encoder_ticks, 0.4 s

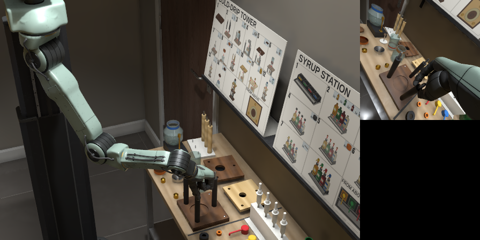R joints -41 26 80 35 -93 -68, 428 462 168, 0 0 -100, -42 91 0, 0, tips 6 43 149, 34 65 150, 8 54 84, -14 50 75. Torso joints 757. Base. Camera 1899 -165 1520, -79 30 -54, 36 93 -1
1585,2344,2954,2451,985,1277,0,6,43,149,34,65,150,8,54,84,-14,50,75,757,0,0,2048

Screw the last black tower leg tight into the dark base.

1585,2343,2955,2451,985,1278,0,22,53,145,28,55,145,8,54,84,-14,50,75,757,0,0,2048
